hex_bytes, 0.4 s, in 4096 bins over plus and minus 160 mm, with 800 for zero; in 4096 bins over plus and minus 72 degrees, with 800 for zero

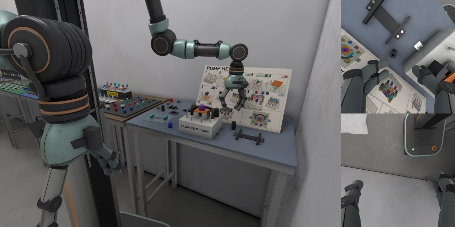R -145 237 236, 0 100 0, 30 0 95, 126, tips 0 -75 146, 12 74 147, -12 74 147. L 274 265 773, 0 100 0, -99 0 -17, 42, tips 0 35 146, 12 -24 147, -12 -24 147. Base. Camera 374, -1 35 94, 100 2 0

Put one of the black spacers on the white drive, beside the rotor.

8008008008008008000008008008008008008008008008008417989717FD7F27A8CB88007AE80180081080080080C7FF800800800
